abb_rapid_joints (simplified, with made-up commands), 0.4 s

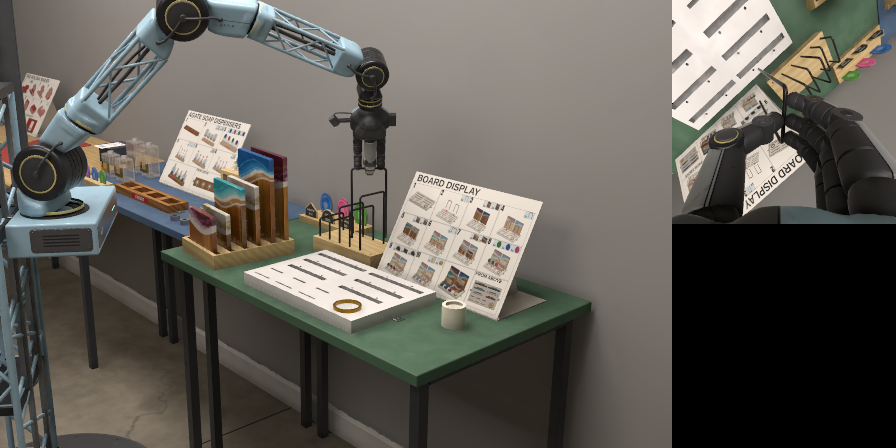R joints 15 38 23 78 7 62 -83, 844 91 309, 5 36 -93, 12 93 36, 0, tips 0 -13 175, 30 11 178, 0 11 178, -30 10 178. Torso joints 526. Base. Camera 505 -2070 812, 11 95 -29, 99 -12 0
MoveAbsJ [14.9,38.4,23.2,78.2,7.4,61.5,-82.9], v10, fine, tool0;
g_MoveTo 0.1;
Set_thumb [0.0,-12.7,175.0];
Set_index [30.3,11.0,177.5];
Set_middle [0.0,10.7,177.6];
Set_ring [-30.3,10.5,177.6];
Set_torso [525.7];
Set_base [0.0,0.0,0.0];

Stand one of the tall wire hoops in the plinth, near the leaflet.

MoveAbsJ [15.2,36.6,18.7,81.1,9.8,55.1,-70.8], v150, fine, tool0;
g_MoveTo 0.0;
Set_thumb [0.0,6.0,165.7];
Set_index [30.3,1.1,173.5];
Set_middle [0.0,0.8,173.6];
Set_ring [-30.3,0.5,173.6];
